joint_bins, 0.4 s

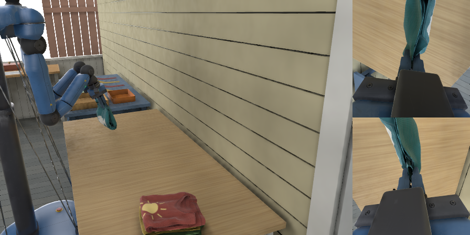R joints -23 -3 136 -5 -113 -71, 411 -93 230, 34 6 -94, 94 1 34, 8. L joints -31 -1 134 -6 -112 -61, 407 42 231, 35 -11 -93, -94 -4 -35, 8. Torso joints 749. Base. Camera -13 -1864 753, 43 84 -33, 89 -46 -3

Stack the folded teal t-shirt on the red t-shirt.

128 128 128 128 129 128 14 128 128 128 128 129 128 13 157 128 128 128
